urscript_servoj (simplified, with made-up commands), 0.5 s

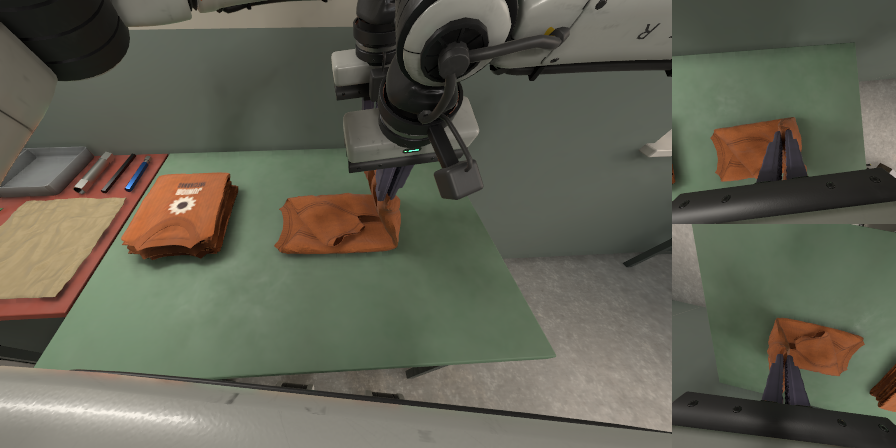R joints 114 23 -94 114 -89 87 -100, 434 -52 963, 37 -2 -93, -17 98 -9, 5. L joints 113 0 -106 59 -67 82 66, 558 -30 963, 13 -7 -99, 17 -98 9, 7. Torso joints 274. Base. Head 5 52. Camera 145 6 1236, 61 5 -79, 9 -100 0
right: servoj([1.9907, 0.4064, -1.6451, 1.9957, -1.5556, 1.5251, -1.7523])
right: rq_move(245)
left: servoj([1.9684, 0.0066, -1.8445, 1.0324, -1.1673, 1.4256, 1.1496])
left: rq_move(242)
set_torso([0.274])
set_base([0.000, 0.000, 0.0000])
set_head([0.0856, 0.9076])

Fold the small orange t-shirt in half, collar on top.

right: servoj([1.9986, 0.4842, -1.6502, 2.0576, -1.5533, 1.5458, -1.7097])
right: rq_move(241)
left: servoj([1.9479, -0.0984, -1.8231, 0.9197, -1.1637, 1.4411, 1.0882])
set_base([0.000, 0.000, 0.0523])
set_head([0.0831, 0.9076])
